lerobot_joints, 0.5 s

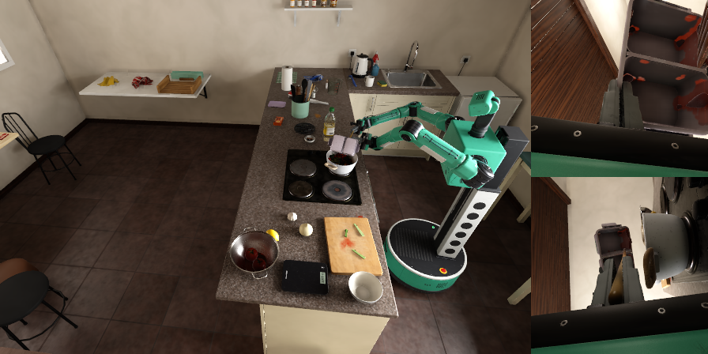R joints 70 63 -85 86 18 41 -28, 705 -300 154, 51 85 11, 4 10 -99, 8. L joints 116 -17 -141 83 36 -111 -159, 705 -25 259, 80 46 38, 11 50 -86, 2. Torso joints 633. Base. Camera 834 1632 1305, 21 -73 -65, -97 -25 -3
{"right_j1.pos": 69.5, "right_j2.pos": 63.2, "right_j3.pos": -84.6, "right_j4.pos": 85.9, "right_j5.pos": 18.3, "right_j6.pos": 40.6, "right_j7.pos": -28.3, "right_grip.pos": 8, "left_j1.pos": 115.6, "left_j2.pos": -17.1, "left_j3.pos": -140.9, "left_j4.pos": 83.3, "left_j5.pos": 36.0, "left_j6.pos": -110.9, "left_j7.pos": -158.9, "left_grip.pos": 2, "t1.pos": 632.8, "forward.pos": 0.0, "left.pos": 0.0, "turn_left.pos": 0.0}

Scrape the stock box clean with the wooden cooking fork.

{"right_j1.pos": 69.1, "right_j2.pos": 63.1, "right_j3.pos": -84.4, "right_j4.pos": 85.7, "right_j5.pos": 18.6, "right_j6.pos": 41.0, "right_j7.pos": -28.8, "right_grip.pos": 0, "left_j1.pos": 115.5, "left_j2.pos": -17.2, "left_j3.pos": -140.9, "left_j4.pos": 83.3, "left_j5.pos": 36.0, "left_j6.pos": -111.0, "left_j7.pos": -158.9, "left_grip.pos": 0, "t1.pos": 633.0, "forward.pos": -0.1, "left.pos": 0.1, "turn_left.pos": 0.0}
